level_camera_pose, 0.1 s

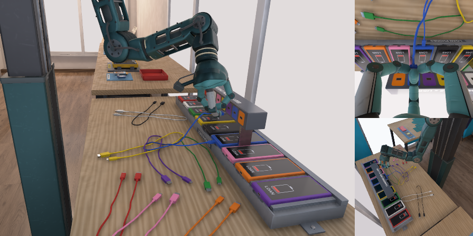R 133 261 728, 34 94 8, 25 -17 95, 11, tips 0 -17 137, 15 8 137, 7 -4 122. Base. Camera 412, 2 36 93, 100 -4 0
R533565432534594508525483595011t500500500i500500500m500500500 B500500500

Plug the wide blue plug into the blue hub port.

R534565432534594508525483595000t500514489i480489483m494504505
